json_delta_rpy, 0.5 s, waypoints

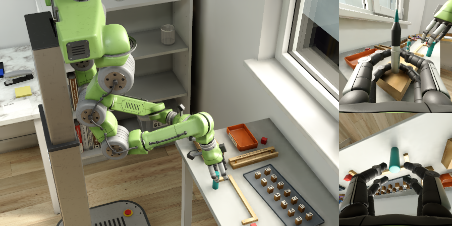R 420 -312 74, 32 -11 -94, 32 95 -1, 36, tips 18 -26 146, 18 26 146, -18 26 147, -18 -26 147. L 456 -69 67, 57 -82 0, -82 -57 0, 12, tips 19 14 145, 18 -14 145, -18 -14 145, -18 14 146. Base. Camera -183 -1490 1382, 25 75 -61, 95 -33 -1

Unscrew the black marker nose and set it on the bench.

{"right": {"position": {"x": 16.3, "y": 47.3, "z": 70.0}, "rotation": {"roll": -1.1, "pitch": 4.5, "yaw": 8.9}, "grip": 0.16, "thumb": {"thumb_x": 0.0, "thumb_y": 3.4, "thumb_z": 0.0}, "index": {"index_x": 0.0, "index_y": -4.3, "index_z": -0.1}, "middle": {"middle_x": 0.0, "middle_y": -3.8, "middle_z": -0.1}, "ring": {"ring_x": 0.0, "ring_y": 3.8, "ring_z": -0.1}}, "left": {"position": {"x": 0.9, "y": 0.0, "z": -0.3}, "grip": 0.00, "thumb": {"thumb_x": -0.1, "thumb_y": -33.4, "thumb_z": -22.2}, "index": {"index_x": 0.0, "index_y": 46.0, "index_z": -33.8}, "middle": {"middle_x": 0.0, "middle_y": 45.9, "middle_z": -33.8}, "ring": {"ring_x": 0.0, "ring_y": -46.6, "ring_z": -36.3}}, "base": {"forward": -0.3, "left": -0.2, "turn_left": 0.0}}
